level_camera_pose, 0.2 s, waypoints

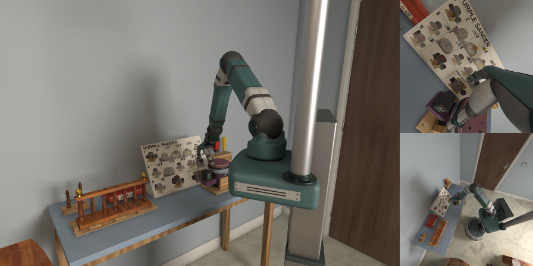R 34 494 1376, 19 97 13, -61 1 79, 96, tips 15 -12 123, 21 106 124, 4 106 125. Base. Camera 684, 0 23 97, 100 0 0
R509624594519597513439501579096t500500500i500500500m500500500 B500500500

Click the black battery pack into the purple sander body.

R511616588518597513439501579096
